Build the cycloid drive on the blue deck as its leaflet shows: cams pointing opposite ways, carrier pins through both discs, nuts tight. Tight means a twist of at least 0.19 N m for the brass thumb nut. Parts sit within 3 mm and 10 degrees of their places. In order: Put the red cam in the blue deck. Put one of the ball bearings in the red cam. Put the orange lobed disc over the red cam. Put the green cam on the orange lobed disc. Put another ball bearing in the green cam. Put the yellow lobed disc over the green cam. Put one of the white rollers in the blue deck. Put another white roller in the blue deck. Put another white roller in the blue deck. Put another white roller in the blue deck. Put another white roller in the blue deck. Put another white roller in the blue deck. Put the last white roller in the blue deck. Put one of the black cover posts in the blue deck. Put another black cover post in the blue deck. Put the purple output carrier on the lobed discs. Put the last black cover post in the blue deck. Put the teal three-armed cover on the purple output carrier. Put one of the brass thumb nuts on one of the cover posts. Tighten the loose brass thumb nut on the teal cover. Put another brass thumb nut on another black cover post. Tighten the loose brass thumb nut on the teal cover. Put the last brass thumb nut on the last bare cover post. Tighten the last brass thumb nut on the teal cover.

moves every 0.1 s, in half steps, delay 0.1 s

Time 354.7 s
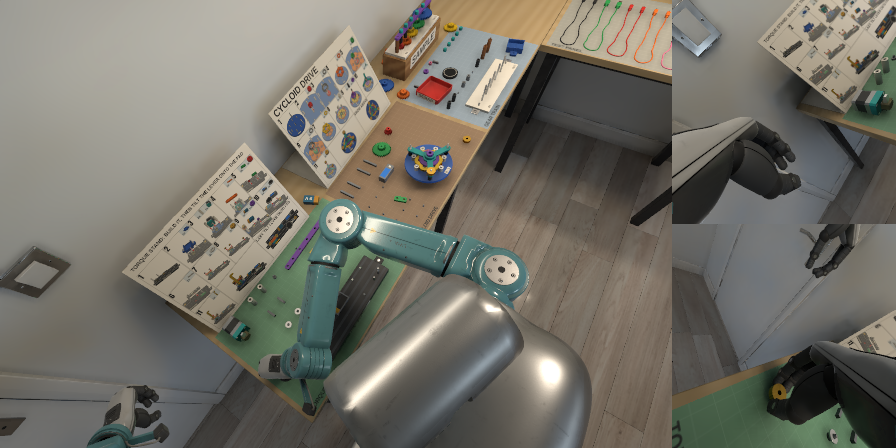C561 R437725274500600500401500511017t514530625i524562626m507562625e483659340 L376693255500600499563499423016t515469625i524437626m507437626e420647169

R500488500e503510504
R500472500t502511497e505514507
R500452500
R500438500m500496499
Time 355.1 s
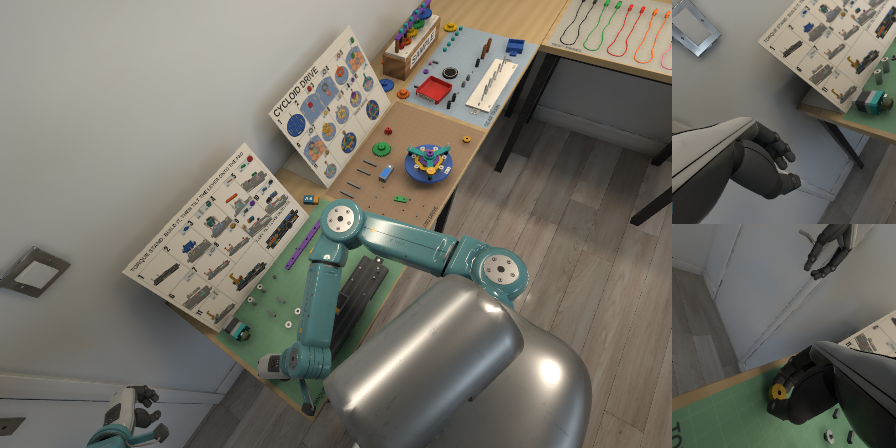C561 R438721274500600500401500511017t514530625i524562626m507562625e484660341 L376693255500600500563499423016t515469625i524437626m507437626e420647169

R500428502t502511497i499493498
R503426508
R509428523
R516434542t501512497m499495498e525460537
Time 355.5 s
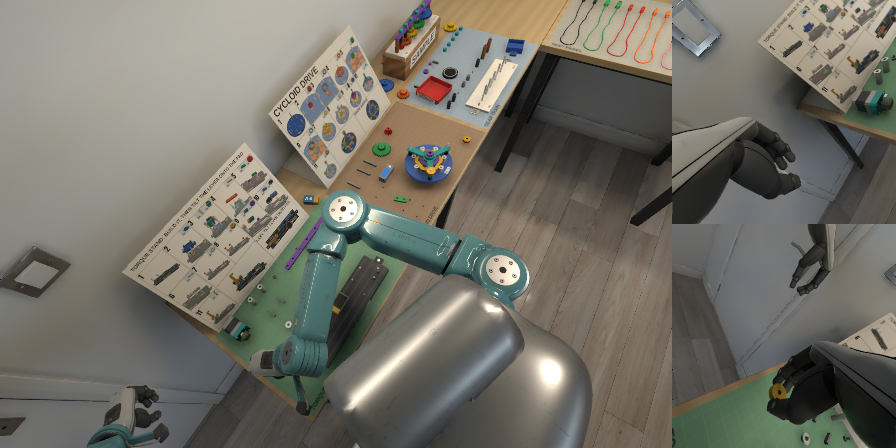C561 R438707275500600500401500511017t515530625i524563626m507563625e486652344 L376693255500600500563499423016t515469625i524437626m507437626e420647169

R524452567e543468562
R530472585e557482575
R536488596t502513497i498492498e571496583
R539496600e581504583
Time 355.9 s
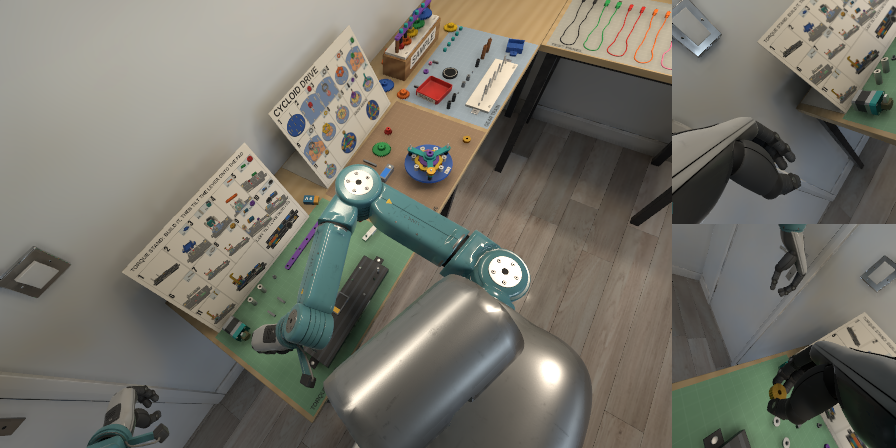C561 R444698290500600500401500511017t514531625i524563626m506562625e497648358 L376693255500600500563499422016t515469625i524437626m507437626e420647169

R541502601e588506576
R539502603
R539500603
R539500602
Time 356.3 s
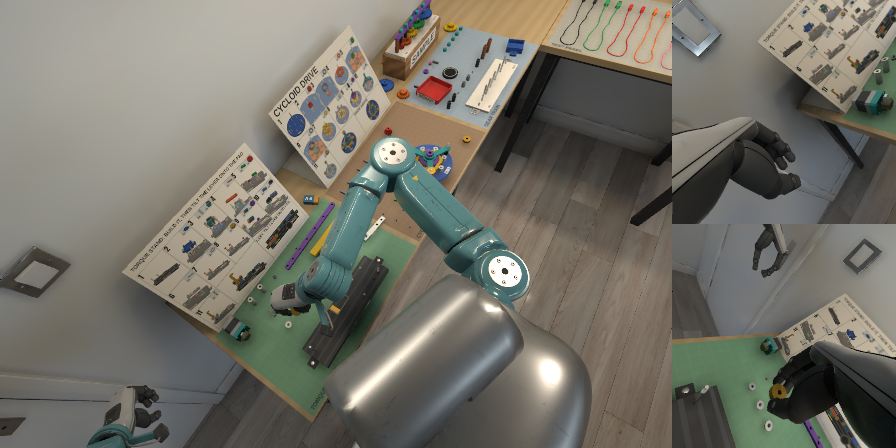C561 R452698311500600500401500511017t515531625i524563626m506562625e518650374 L376693255500600500563499423016t515469625i524437626m507437626e420647169

R539500602
R539500602e612506532
R541500601e612502522
R545500599
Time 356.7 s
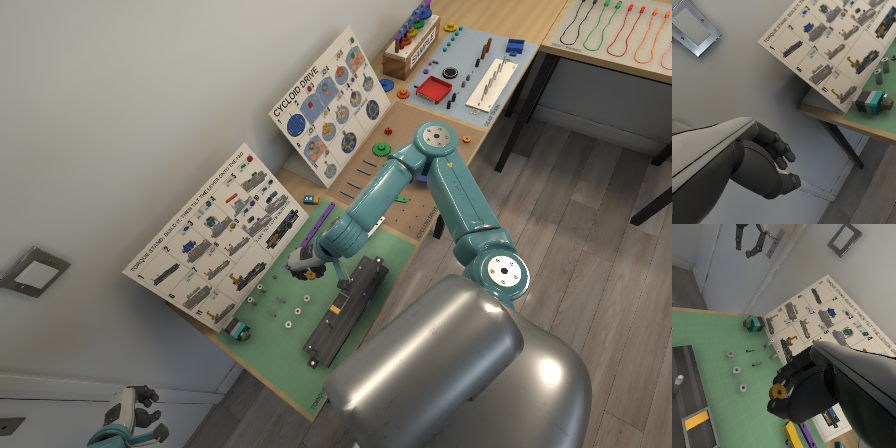C561 R459698330500600500401500511017t515531625i524563626m506562625e536652380 L376693255500600500563499422016t515469625i524437626m507437626e420647169

R550500596
R558500591
R567500585
R574500580
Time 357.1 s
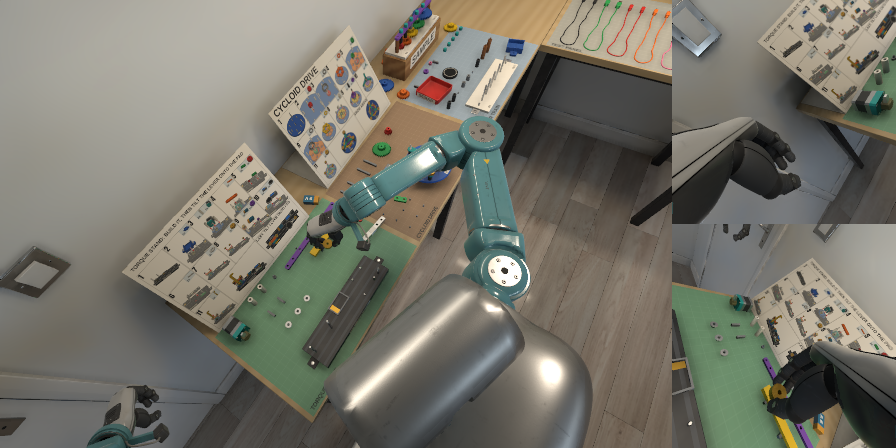C561 R472698352500600500401500511017t515531625i524563626m506562625e565655380 L376693255500600500563499423016t515469625i524437626m507437626e420647169

R580500575
R581498573
R581500571
R581500571
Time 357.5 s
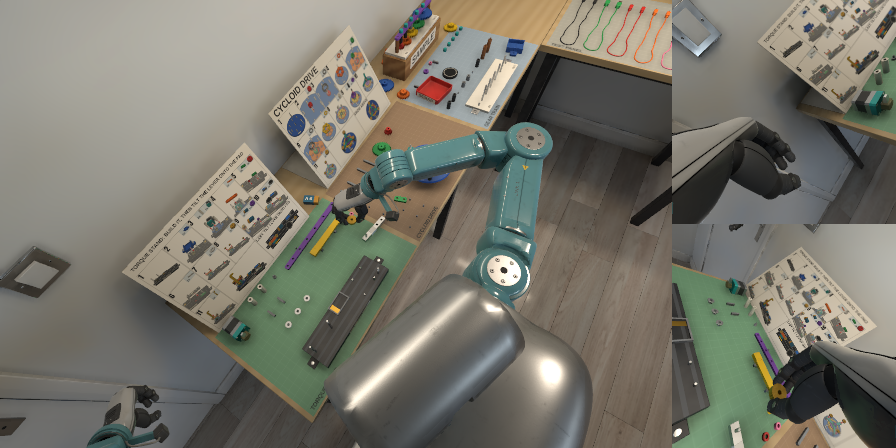C561 R489698368500600500401500511017t515531625i524563626m506562625e587656373 L376693255500600500563499423016t515469625i524437626m507437626e420647169

R581500573
R581500573e559512461
R581500571e549518463
R581500571e543512463
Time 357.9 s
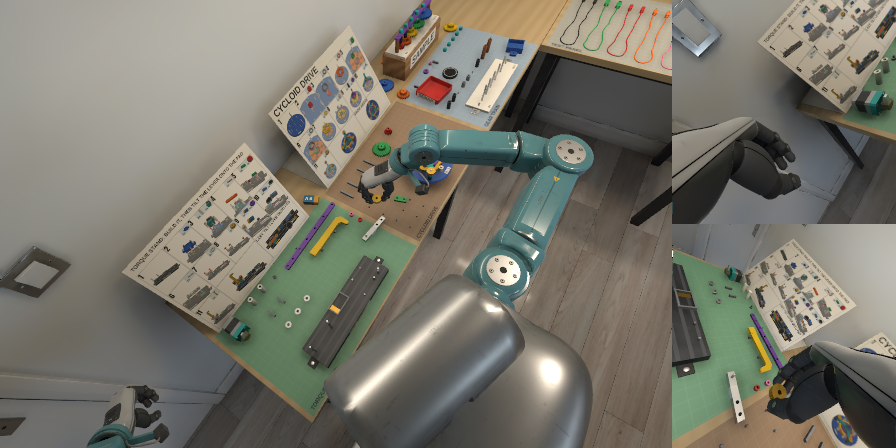C561 R506698384500600500401500511017t515531625i524563626m506562625e600659364 L376693255500600500563499423016t515469625i524437626m507437626e420647169

R581500573e536506469
R581500573e525506476
R581500571
R581500571
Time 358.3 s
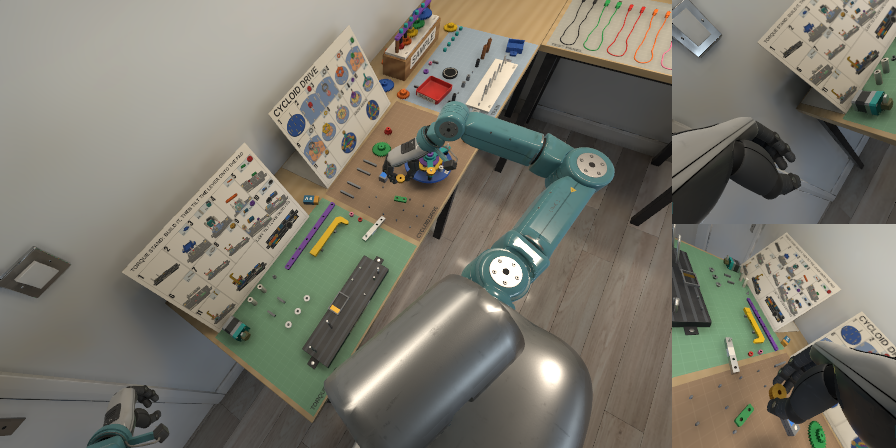C561 R523698399500600500401500511017t515531625i524563626m506562625e606660358 L376693255500600500563499423016t515469625i524437626m507437626e420647169

R581500573
R581500573
R581500571
R579500570
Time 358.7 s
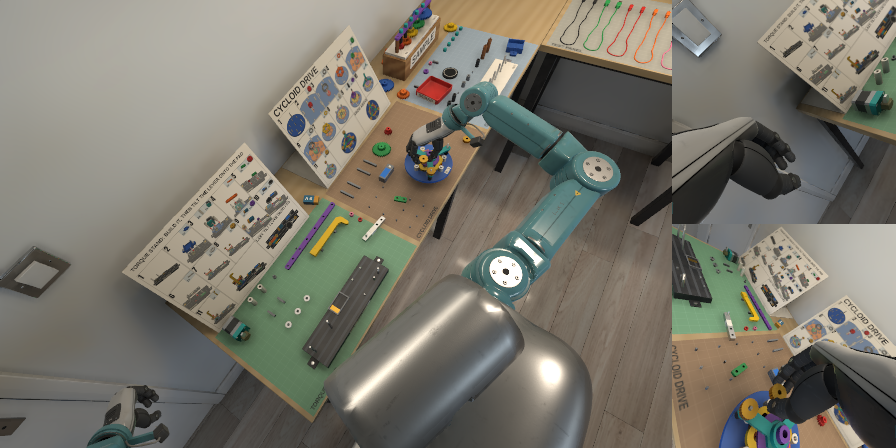C561 R541698414500600500401500511017t515531625i524563626m506562625e606660358 L376693255500600500563499423016t515469625i524437626m507437626e420647169

R574504564500502498500e482504519
R563506556
R542512538
R519516519
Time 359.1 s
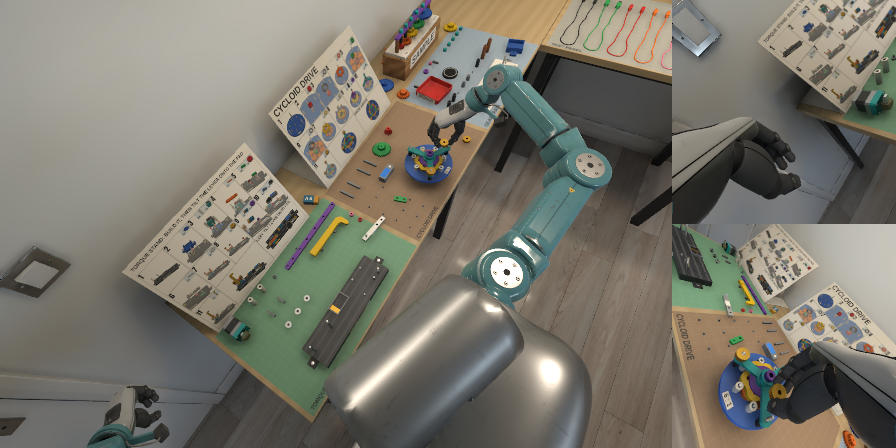C561 R555699426500600499401500512017t515531625i524563626m506562625e603660362 L376693255500600499563499423016t515469625i524437626m507437626e420647169

R507514505
R500506502502500500500
hold
hold
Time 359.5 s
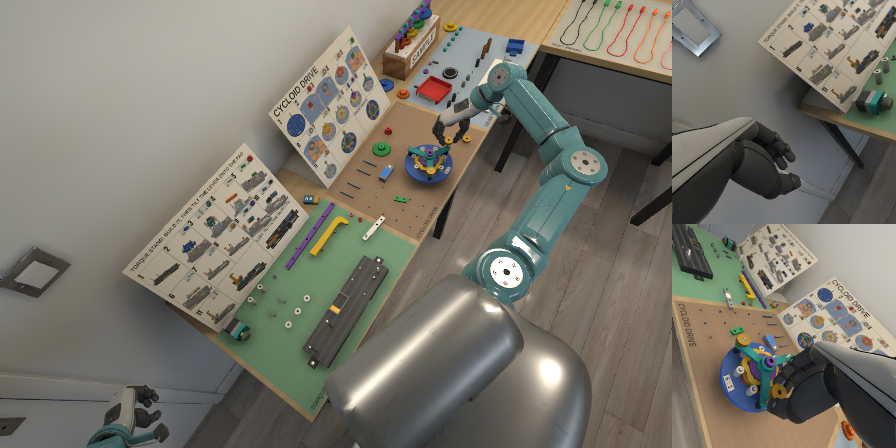C561 R557701428500600500401500511017t515531625i524563626m506562625e603660362 L376693255500600499563499423016t515469625i524437626m507437626e420647169

hold
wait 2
R502500500498500500500
R503504504494500501500
R503506504492500501500
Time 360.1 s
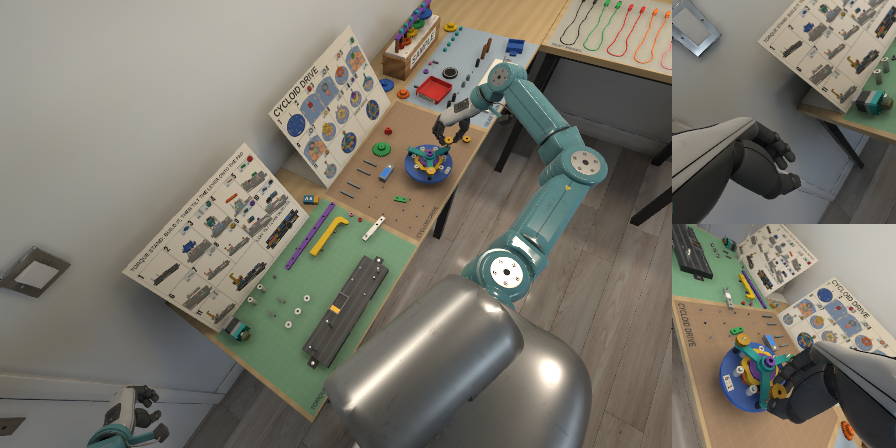C561 R557701428500600498401500511017t515531625i524563626m506562625e602660362 L376693255500600500563499423016t515469625i524437626m507437626e420647169

R501506504
R500504500
R500504500
R500504500
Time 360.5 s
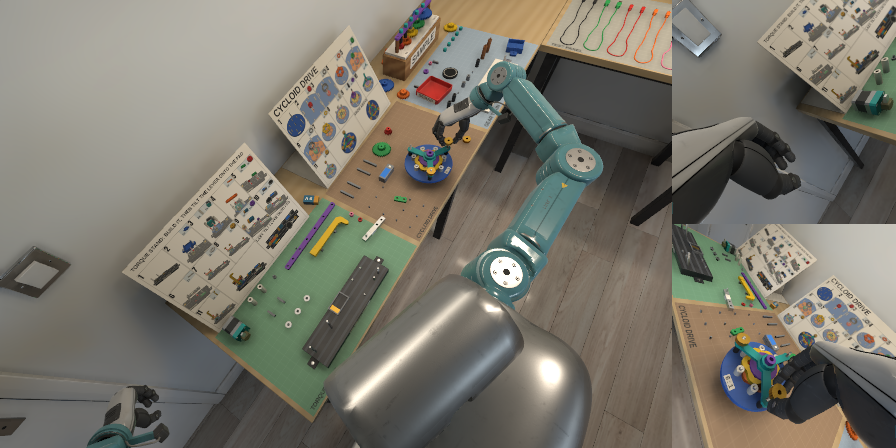C561 R557702428500600496401500511017t515531625i524563626m506562625e601660363 L376693255500600499563499423016t515469625i524437626m507437626e420647169

R500504500
R500504500
R500508500
R500510500
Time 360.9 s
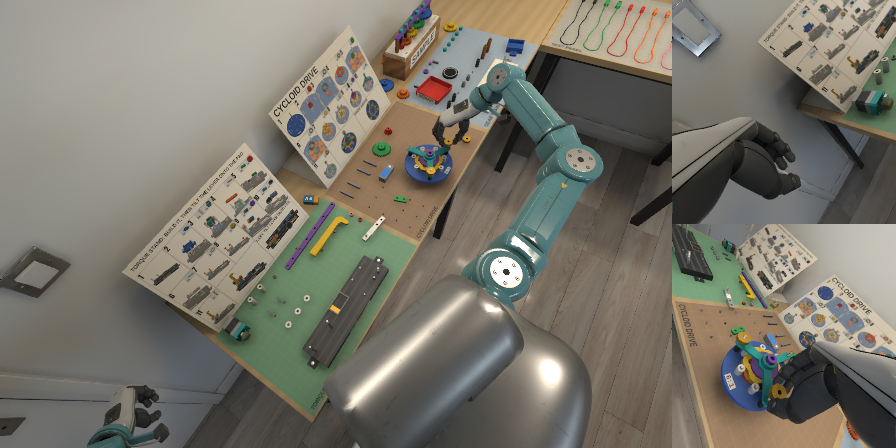C561 R557703428500600496401500511017t515531625i524563626m506562625e601660363 L376693255500600499563499423016t515469625i524437626m507437626e420647169

R500510500
R500510500
R500510500
R500508500
